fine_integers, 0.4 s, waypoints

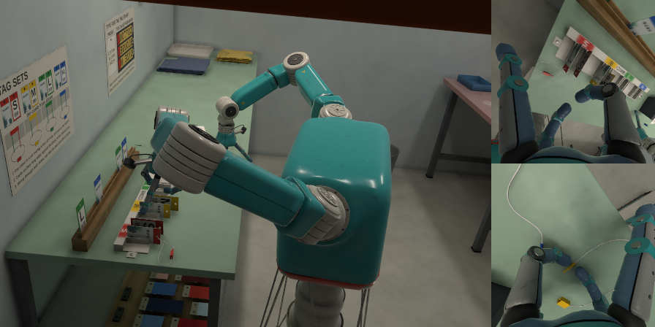R 435 -399 -1, -2 -1 -100, -22 98 -1, 13, tips 0 -13 111, 96 0 108, 0 13 111, -96 0 109. L 439 161 186, 20 -17 -96, 98 0 21, 13, tips 0 13 111, 93 0 111, 0 -13 111, -93 0 111. Base. Camera 26 1062 788, 19 -87 -46, -96 -26 8
43487,-39925,-78,3463,-31055,112,1289,0,-1318,11095,9634,0,10830,0,1311,11084,-9575,0,10891,43867,16098,18571,20540,20076,369,1302,0,1322,11108,9320,0,11122,0,-1320,11090,-9342,0,11104,0,0,0

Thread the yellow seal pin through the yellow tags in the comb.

43490,-39924,-175,3464,-31052,116,549,0,-906,11078,9626,0,10838,0,898,11063,-9603,0,10867,43875,16089,18577,20541,20077,368,1324,0,1317,11108,9672,0,10788,0,-1347,11108,-9651,0,10798,-1,1,-5
